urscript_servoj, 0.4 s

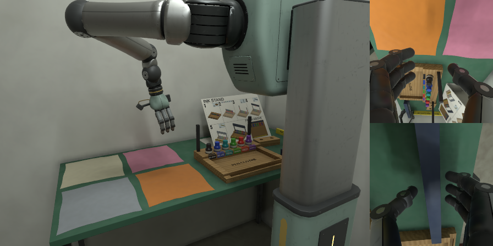R joints 85 89 -129 112 -50 -14 -71, 276 -482 55, -4 1 -100, -100 2 4, 47, tips 0 -33 145, 23 31 147, 0 32 147, -23 31 147. L joints 103 54 -118 119 -62 3 -28, 445 224 214, 0 -17 -99, 100 -2 0, 54, tips 0 37 145, 23 -35 147, 0 -35 146, -23 -35 146. Torso joints 859. Base. Camera -478 554 490, 88 -41 -26, -43 -90 -3
servoj([1.4766, 1.5502, -2.2527, 1.9546, -0.8655, -0.2494, -1.2417]) # right
rq_move(161) # right
set_thumb([0.000, -0.033, 0.145]) # right
set_index([0.023, 0.031, 0.147]) # right
set_middle([0.000, 0.032, 0.147]) # right
set_ring([-0.023, 0.031, 0.147]) # right
servoj([1.7943, 0.9413, -2.0566, 2.0777, -1.0874, 0.0497, -0.4882]) # left
rq_move(145) # left
set_thumb([0.000, 0.037, 0.145]) # left
set_index([0.023, -0.035, 0.147]) # left
set_middle([0.000, -0.035, 0.146]) # left
set_ring([-0.023, -0.035, 0.146]) # left
set_torso([0.859])
set_base([0.000, 0.000, 0.0000])

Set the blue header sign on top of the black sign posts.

servoj([1.4532, 1.5248, -2.2643, 1.9337, -0.8294, -0.2468, -1.2401]) # right
set_middle([0.000, 0.031, 0.147]) # right
rq_move(147) # left
set_index([0.023, -0.035, 0.146]) # left
set_base([0.000, 0.000, -0.0001])
